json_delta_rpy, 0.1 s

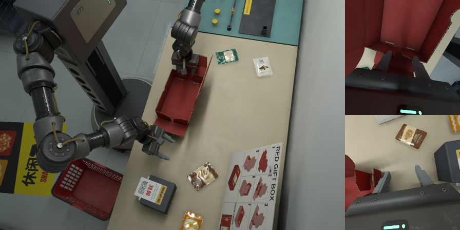R 558 -278 94, 57 12 -81, 20 -98 0, 66. L 448 90 83, 0 0 -100, -98 -21 0, 56. Base. Camera 838 -539 1288, -26 31 -91, 88 47 -9

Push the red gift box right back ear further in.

{"left": {"grip": 0.53}}
